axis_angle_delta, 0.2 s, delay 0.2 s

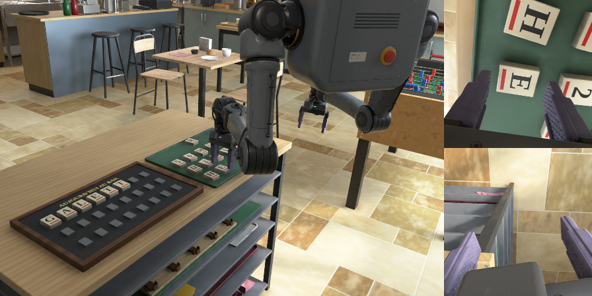R 509 -265 58, 7 0 -100, -67 -74 -5, 94. L 308 231 42, 0 -1 -100, 82 58 0, 60. Base. Camera -928 718 688, 85 -33 -41, -34 -94 5

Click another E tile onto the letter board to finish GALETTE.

right position: 0.0 0.0 0.0
left position: 0.0 0.0 -2.1; gripper: 4.2
base: 0.0 0.0 0.0
